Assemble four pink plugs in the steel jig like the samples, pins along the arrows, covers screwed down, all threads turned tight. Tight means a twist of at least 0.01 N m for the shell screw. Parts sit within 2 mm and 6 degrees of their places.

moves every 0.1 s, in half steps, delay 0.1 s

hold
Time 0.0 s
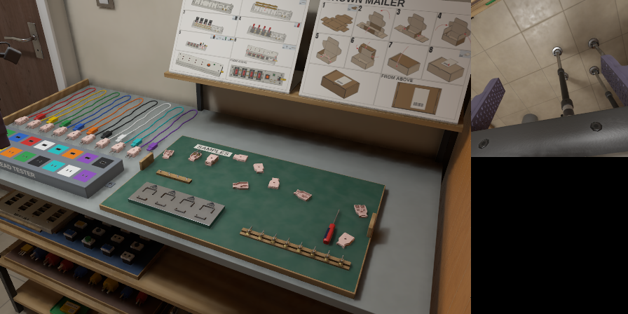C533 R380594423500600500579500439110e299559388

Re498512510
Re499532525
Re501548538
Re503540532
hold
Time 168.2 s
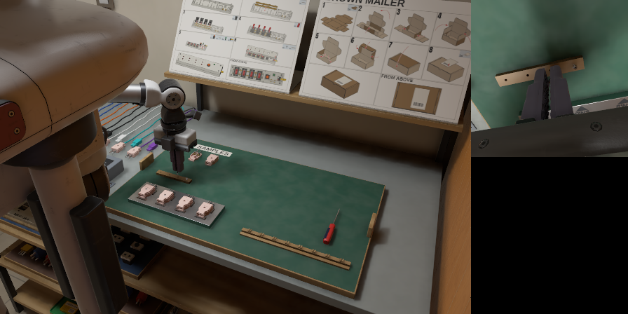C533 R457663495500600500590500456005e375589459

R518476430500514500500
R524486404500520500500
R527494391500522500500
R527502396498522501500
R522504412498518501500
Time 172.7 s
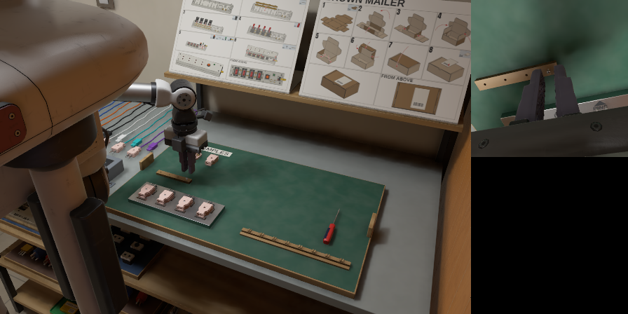C533 R465663493500600500590500455013e381590463

R500500500500500500500
hold
hold
R498508496
R496516493
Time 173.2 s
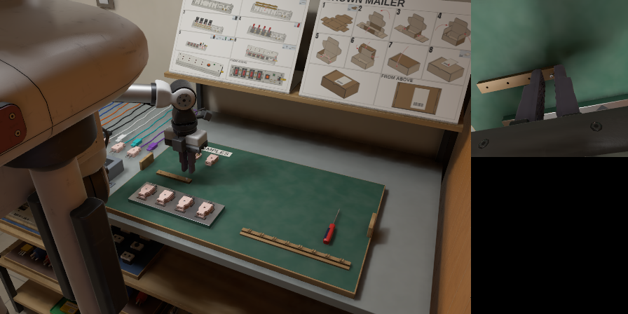C533 R465663493500600500590500456013e380590463

R497522495
R498520496
R500516500
R500510500
hold
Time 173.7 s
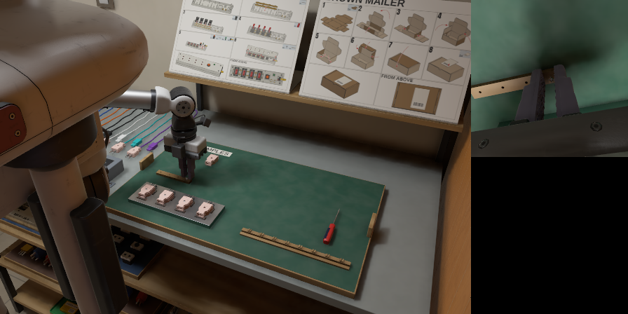C533 R464668492500600500590500456013e380592463

hold
R500500500500500500487
hold
hold
hold
hold
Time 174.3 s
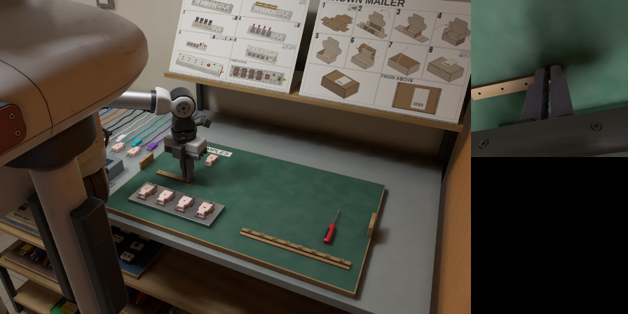C533 R464668492500600500590500456005e380593463

hold
R500494500
R500488500
R500478500
R501472497
R505466488500504500500
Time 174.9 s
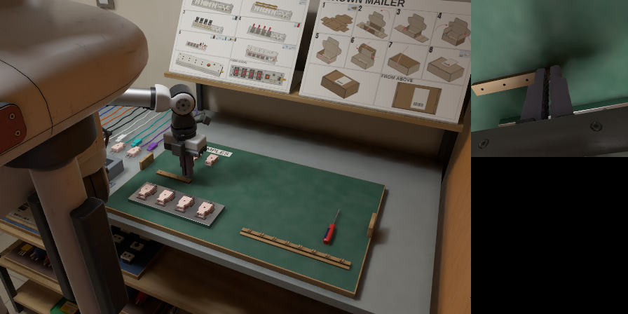C533 R464665492500600500590500456005e380592462

R511466474500508500500
R522470448500518500500
R534476422500526500500
R544488394500534500500
R550496379498538501500
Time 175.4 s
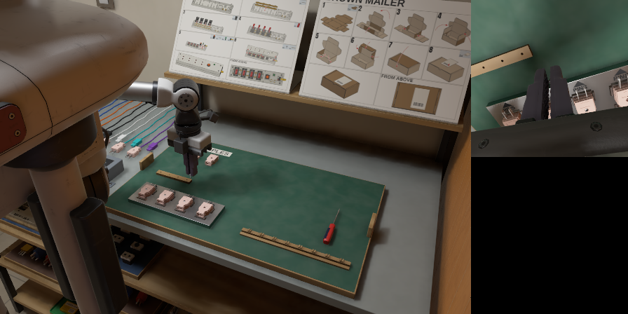C533 R469658480500600501583500444005e381587463

R548502385498536501500
R541504405498532501500
R528504433499522498500
R518504457499514498500
R510504479
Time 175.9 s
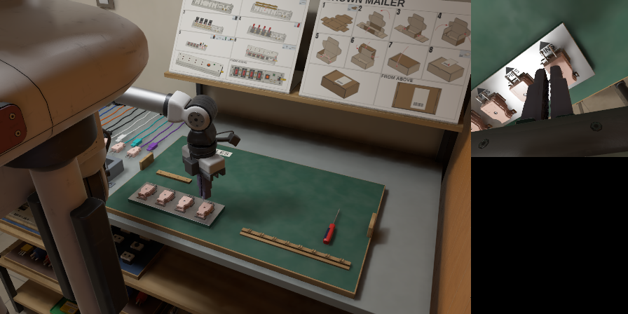C533 R480658457500600501566500424005e390586468

hold
R500500500
hold
hold
R500504500
R499510498
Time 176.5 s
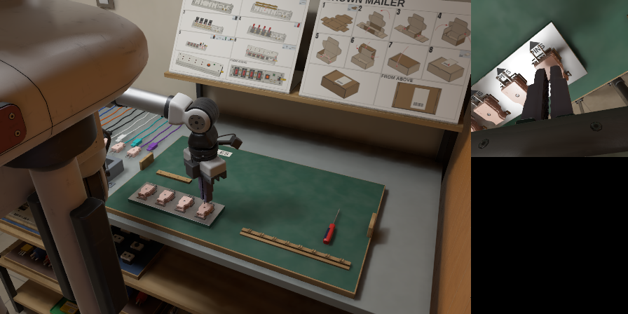C533 R480659455500600500564500423005e392586469

R498514496
R499514498
R499514498
R500512500
hold
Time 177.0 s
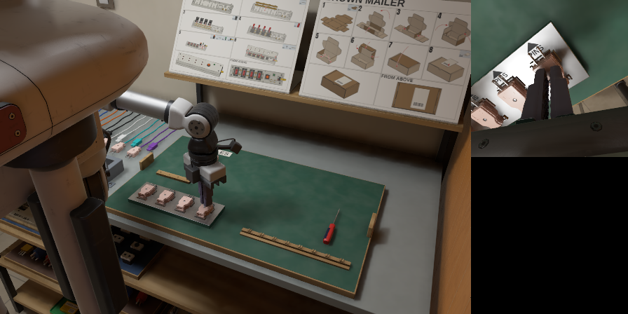C533 R480662455500600500564500423005e392588469

hold
hold
R500504500
R500508500500500500510
R500506500500500500508
hold
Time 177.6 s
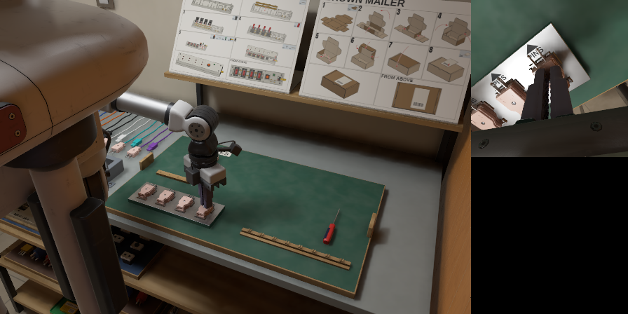C533 R480663455500600500564500423005e392589469

R500500500
hold
hold
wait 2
R500490500
R502482499500500500515
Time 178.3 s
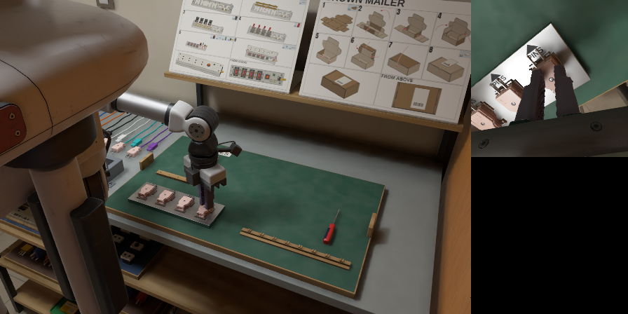C533 R480663455500600500564500423013e392589469

R510482497
R523488492500496500500
R544492484500492500500e551506521
R566492475500488500500
R591494466500484500500
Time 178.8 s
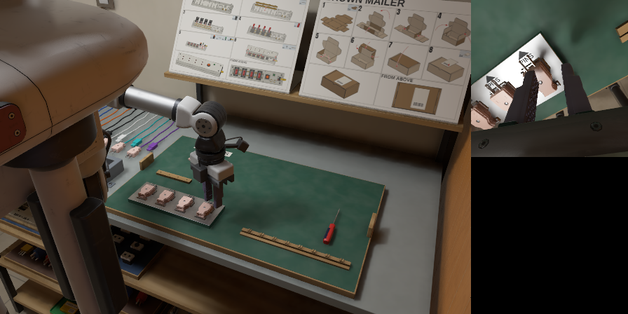C533 R486660452500600501567500426028e397587471

R612494460500480500500
R625496455500478500500
R632500454500478500500
R633504453500478500500
R631506452499476498500
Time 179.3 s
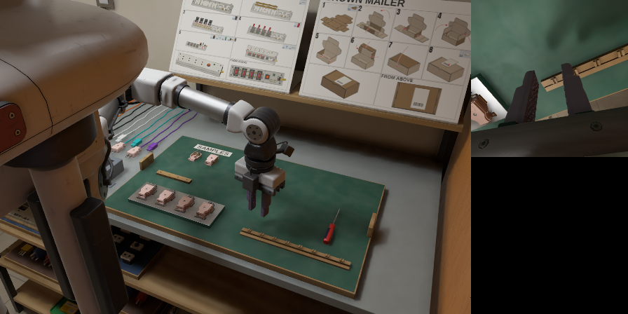C533 R516659442500600500579500439028e430588477

R629506453499478498500
R622508457499478498500
R605510463502482499500
R585512472502486499500
R558512481502490499500
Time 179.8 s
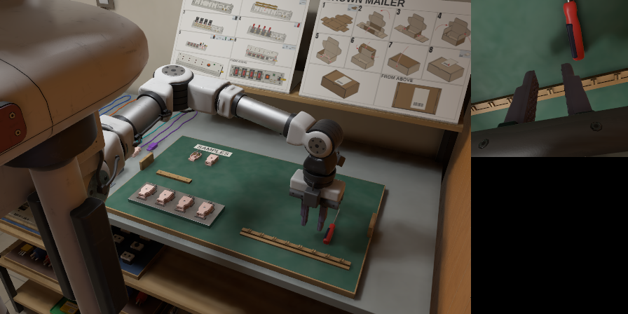C533 R546661431500600500589501454028e463591471

R535512489499494498500
R516508496
hold
hold
hold
R502512499
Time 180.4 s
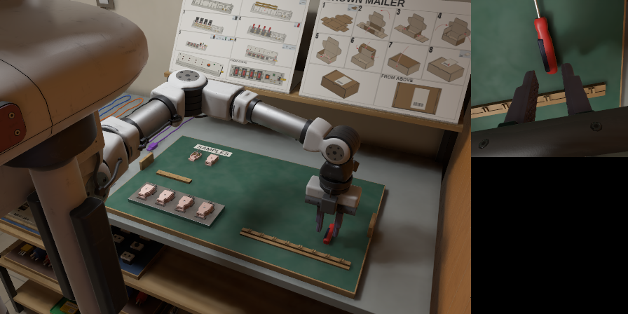C533 R552663429500600500590500457028e471592468

R503524496
R503530496
R502528499
R501522502e501520502
R500516500
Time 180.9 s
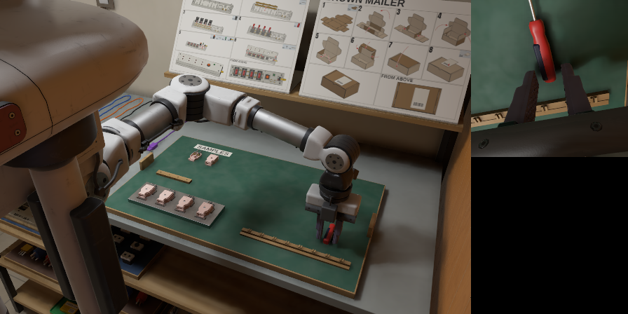C533 R553669429500600500590500457028e472595467

R498510501
hold
hold
R500500500500500500495
hold
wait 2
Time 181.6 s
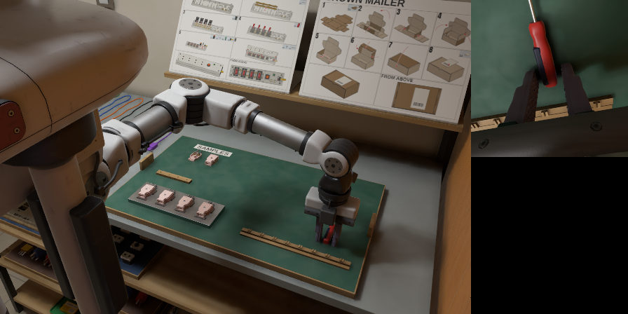C533 R552671429500600500590500457028e472597468

R500498500500500500495
hold
R500500500500500500495
hold
R500500500500500500495
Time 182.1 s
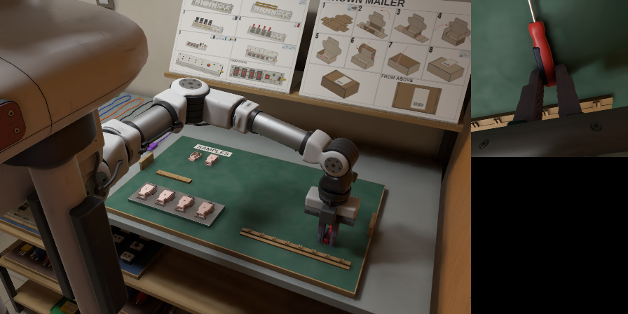C533 R552670429500600500590500457016e472597468

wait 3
R500488500
R500476500
R501468502496496502500
R503466501491490505500
R503460501481480507500
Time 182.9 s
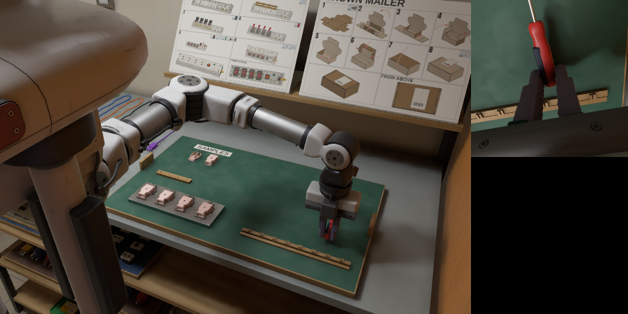C533 R553666429500600499591500459015e472595468

R503452501473470509500
R504444503463458510500
R505438504454450511500
R505436506446444505500
R507438505444440500500
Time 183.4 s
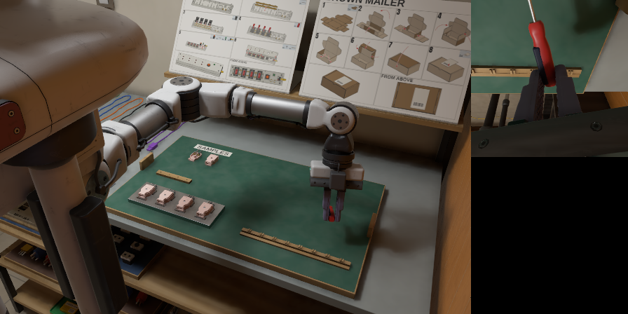C533 R553652429497595468600500491015e468597469

R508442507443440494500
R508446507443440489500
R508454507444440484500
R508462507446440478500
R506470508449442472500
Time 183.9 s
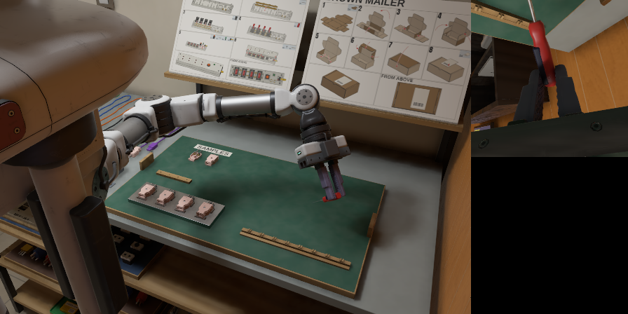C533 R555639431532568434590499543015e450610475

R506476508453442466500
R506484508458442463500
R506492508462444461500
R505500509470452464500
R504506507480462470500
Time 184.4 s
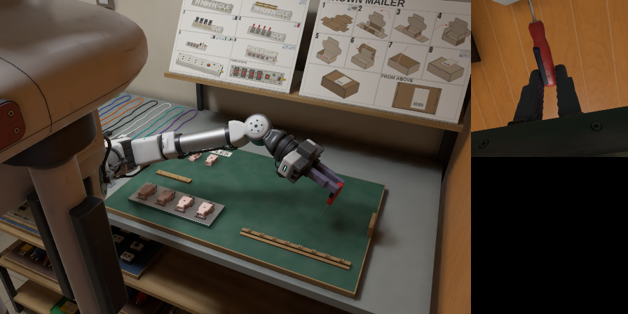C533 R557635433578527444558500581015e425636469

R503514505487474480500
R501518502493484486500
R501520502496492493500
R501518502
R500516500
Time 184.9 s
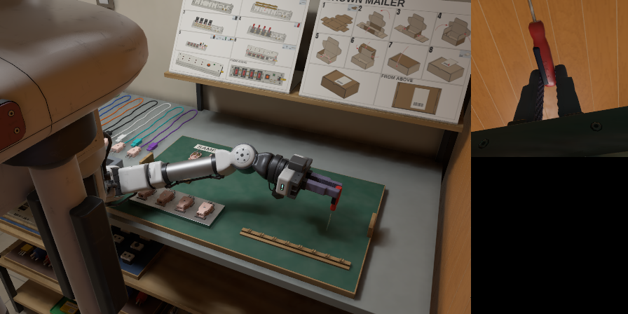C533 R557639434590510457543500590015e416650459

R500512500
hold
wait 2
R500504500
R500506500
hold
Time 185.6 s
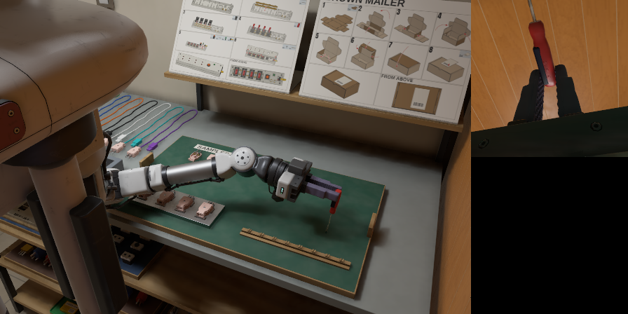C533 R557641434590510457543500590015e416652458

hold
R495506503
R488506506501500502500
R477508512504500507500
R467510515507500514500
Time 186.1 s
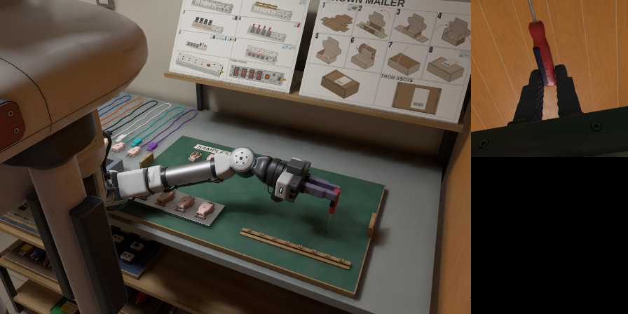C533 R556640435590509457543500590015e415653457

R464512517510500524500
R465514516514500531500
R471516513519500540500
R473518509523502549500
R479520507525502557500
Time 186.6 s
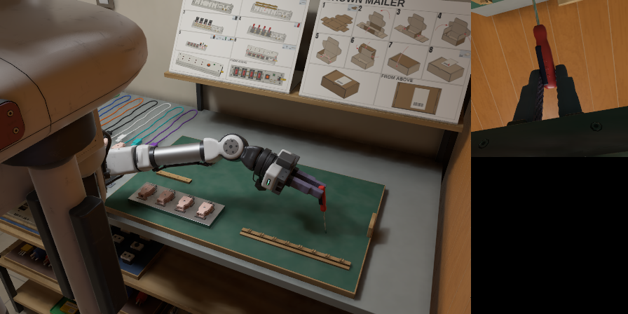C533 R548642439586530460543499590016e408636466

R482520505527500560500
R489520501528500562500
R494518501528500562500
R497518499526500559500
R499516498523500553500
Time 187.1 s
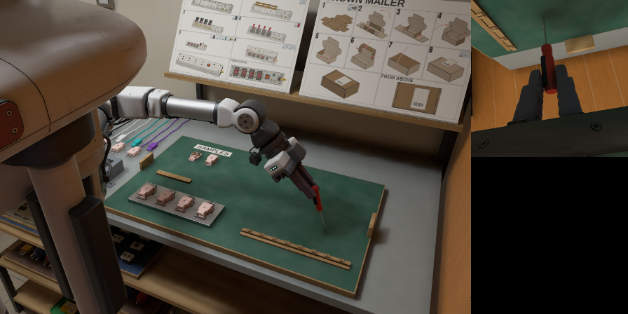C533 R545644441561574472543499590016e421599477

R499518498521502545500
R501518497517502536500
R499516498509500522500
hold
R499512498500500504500
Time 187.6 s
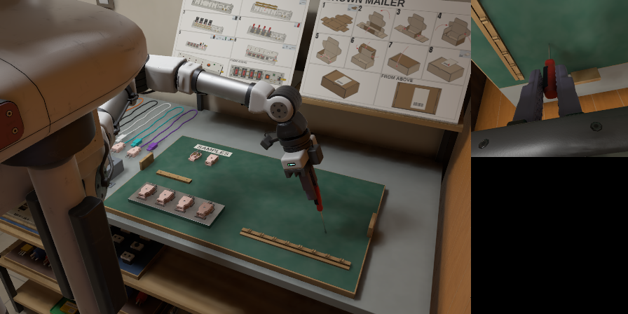C533 R545645441534593485543499590016e439582476

hold
hold
R501512497499500503490
R501510497
R501508497
R501504497
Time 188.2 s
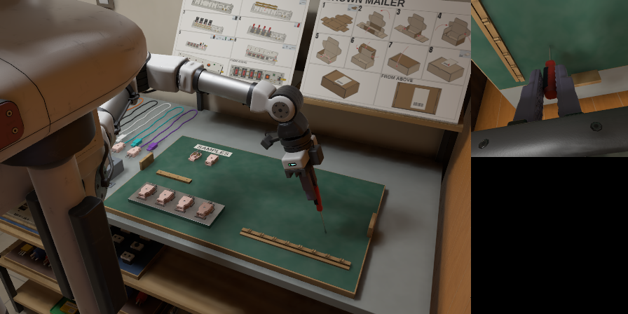C533 R545645441533593485543499590015e440581476

R501496497
R499486498
R489474501501494502500
R476464501501484502500
R454454503502468504500
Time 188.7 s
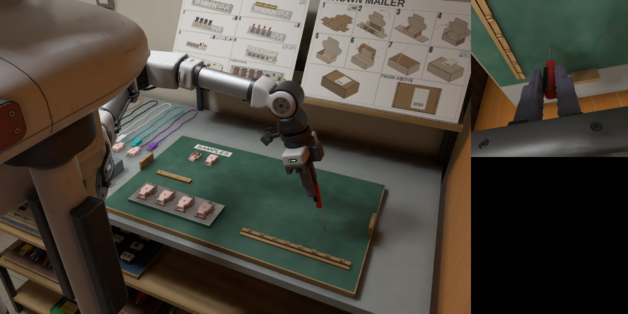C533 R543642440532594486540500592015e439580476

R433450506501454506500e442444487
R408464509501436511500e427450486
R391482512499422512500e419472488
R385490517499412512500e421496491
R383486522498408513500e421494487
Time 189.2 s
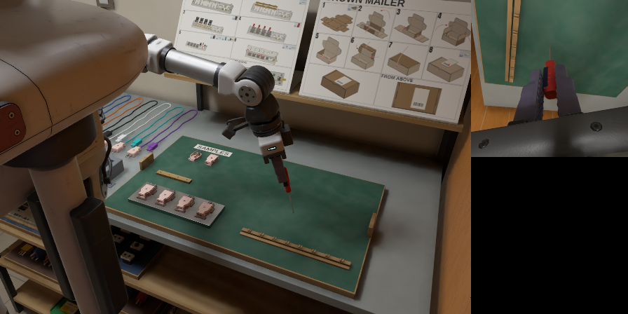C533 R523633442529596503490500600015e424568473

R383486527496406513500e421490482
R385488530493404513500e421500482
R386494537492404511500e416502476
R386500541489406510500
R384504545488406508500
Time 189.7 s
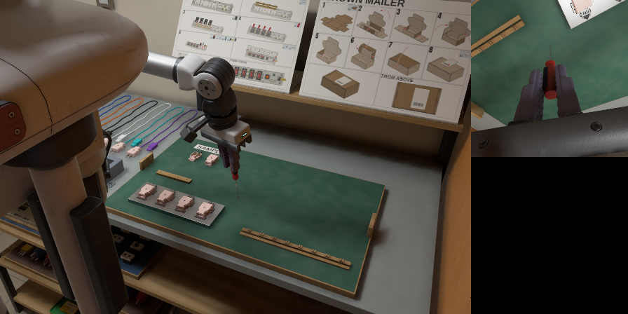C533 R494630450512598515421501561015e403568469

R384504549488406506500
R379506554488406504500
R377506555488406502500
R376508553488408499500e397510418
R380508551488414499500
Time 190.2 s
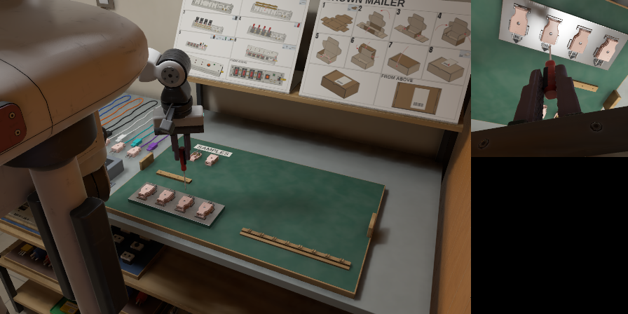C533 R463631463500600507401501483015e376566453

R395510545492426497500
R416510537494440497500
R442512523496460497500
R464510514497476499500
R483506507498488501500
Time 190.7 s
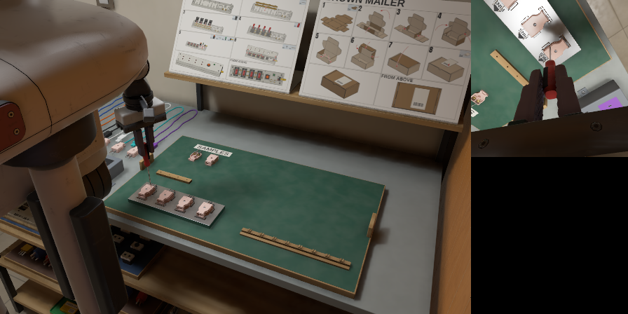C533 R441634471500600501424501436015e359569435

hold
hold
hold
R494506505
R488514508
R488516506
